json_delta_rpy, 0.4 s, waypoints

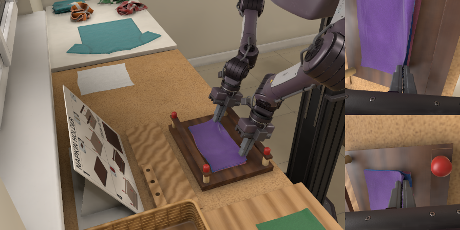R 316 -68 53, 34 -1 -94, -94 -2 -34, 2. L 311 134 53, 34 -1 -94, -94 -1 -34, 2. Base. Camera 751 871 814, -22 -78 -58, -95 30 -5

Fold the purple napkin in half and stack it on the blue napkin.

{"right": {"position": {"x": -0.8, "y": 1.7, "z": 0.5}, "grip": 0.00}, "left": {"position": {"x": -0.3, "y": 0.0, "z": 0.2}, "grip": 0.00}}
